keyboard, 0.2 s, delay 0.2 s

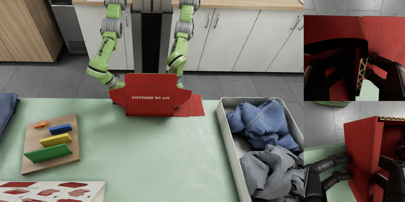R -100 769 608, 47 88 0, 88 -47 0, 13, tips 18 -13 123, 18 16 127, -18 16 128, -18 -13 124. L 122 787 602, 0 97 -25, 100 0 0, 1, tips 19 11 128, 18 -6 128, -18 -8 131, -18 10 131. Base. Camera 1590, 2 78 62, 100 -3 0

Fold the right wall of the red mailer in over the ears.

R> d7 r33 w1 j11 z6 thumb 0 -1 8 index 0 1 3 middle 0 -2 2 ring 0 -4 7 L> d21 r40 w7 q8 j1 z36 thumb 0 13 1 index 0 -13 2 middle 0 -13 0 ring 0 11 0
